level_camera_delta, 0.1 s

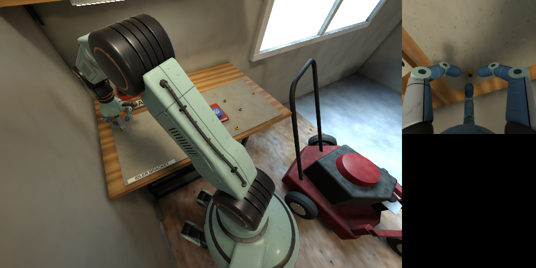R -355 529 453, 1 100 0, -45 1 -89, 34, tips 0 -25 133, 22 13 132, -21 13 132. Base. Camera 574, 0 80 60, 100 0 0

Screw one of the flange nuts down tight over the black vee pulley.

R480511496500500501499t500500500i500501500m500500500 B500500500
